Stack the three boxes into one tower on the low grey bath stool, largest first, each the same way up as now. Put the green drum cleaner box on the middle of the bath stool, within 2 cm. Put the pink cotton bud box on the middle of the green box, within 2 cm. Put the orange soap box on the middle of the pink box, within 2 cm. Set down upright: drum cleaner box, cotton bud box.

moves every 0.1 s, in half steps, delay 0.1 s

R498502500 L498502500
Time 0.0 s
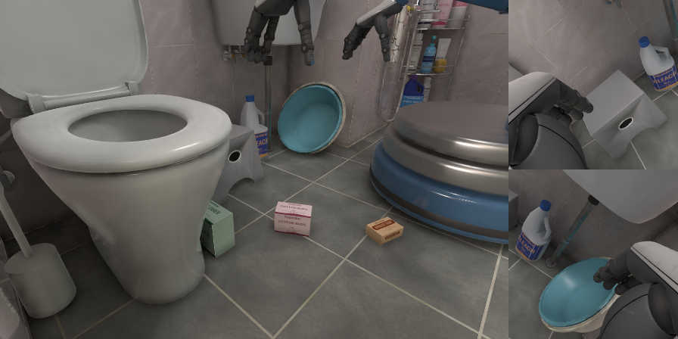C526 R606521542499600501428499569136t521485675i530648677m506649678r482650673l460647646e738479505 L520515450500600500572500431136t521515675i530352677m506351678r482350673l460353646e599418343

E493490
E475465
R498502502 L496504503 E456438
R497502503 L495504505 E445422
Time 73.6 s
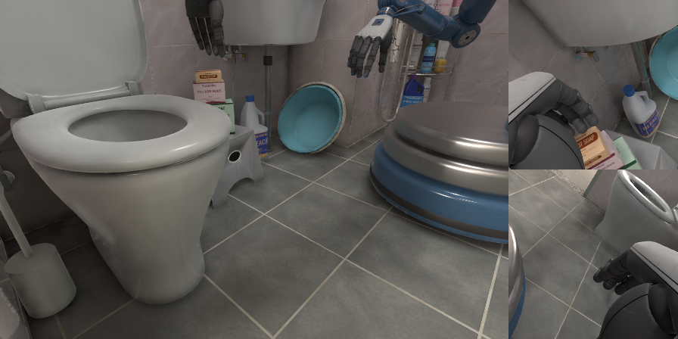C526 R613534535499600499431499428136t521484675i530648677m506649678r482650673l460647646e729503598 L474512494516599503516500401084t522486677i530381678m506381678r482380672l461378655e536438384

L539518457
L530516466
L516510479
hold
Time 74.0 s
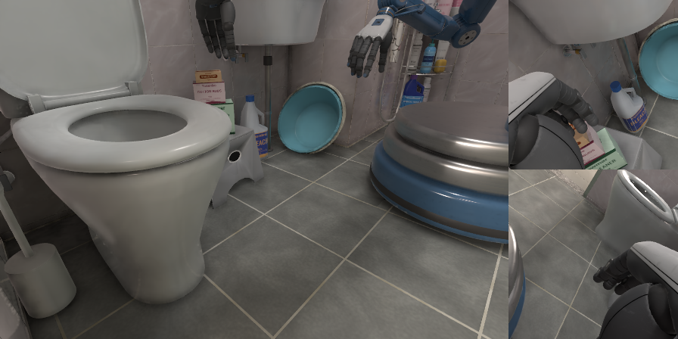C526 R613534535499600499431499428136t521484675i530648677m506649678r482650673l460647646e729503598 L483514485516599503516500401084t522486677i530381678m506381678r482380672l461378655e541429373

L498504501
L498504501
hold
hold
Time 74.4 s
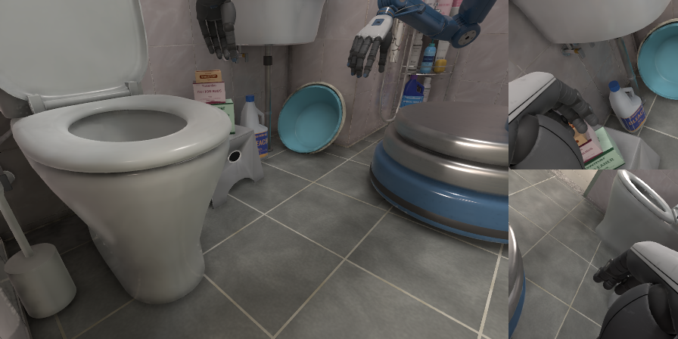C526 R613534535499600499431499428136t521484675i530648677m506649678r482650673l460647646e728503598 L483514485517598503516500401084t522486677i530381678m506381678r482380672l461378655e541428373

hold
hold
hold
hold
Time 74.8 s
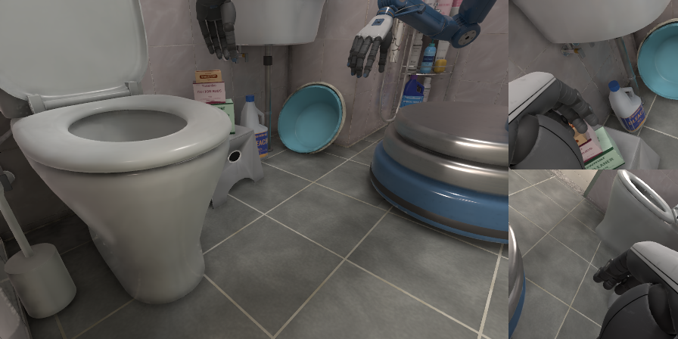C526 R613534535499600499431499427136t521484675i530648677m506649678r482650673l460647646e728503598 L483514485517598503516500401084t522486677i530381678m506381678r482380672l461378655e541428373

hold
hold
hold
hold
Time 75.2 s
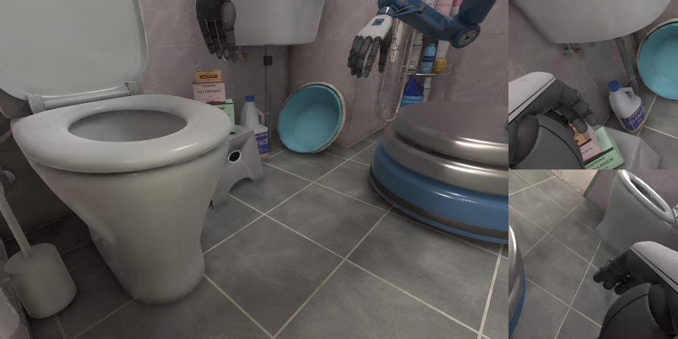C526 R613534535499600499431499427136t521484675i530648677m506649678r482650673l460647646e728503598 L483514485517598503516500401084t522486677i530381678m506381678r482380672l461378655e541428373

hold
hold
hold
hold
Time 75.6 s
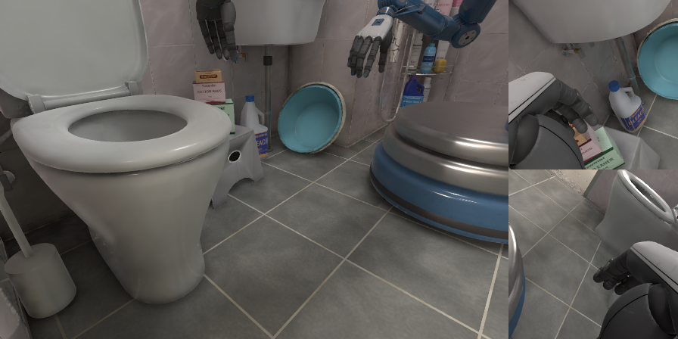C526 R613534535499600499431499428136t521484675i530648677m506649678r482650673l460647646e728503598 L483514485517598503516500401084t522486677i530381678m506381678r482380672l461378655e541428373

done
